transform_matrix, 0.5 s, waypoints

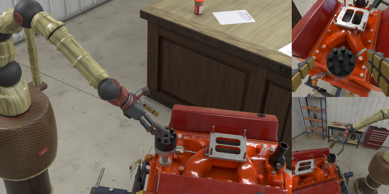R 732 206 382, 44 55 -71, 78 -63 0, 116. Camera 1507 -851 1482, -50 63 -59, 78 63 1
matrix: 0.446 0.777 0.445 0.732 0.549 -0.630 0.549 0.206 0.707 -0.001 -0.708 0.382; gripper: 0.116

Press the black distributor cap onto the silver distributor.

matrix: 0.448 0.779 0.439 0.720 0.552 -0.628 0.549 0.191 0.703 -0.004 -0.711 0.419
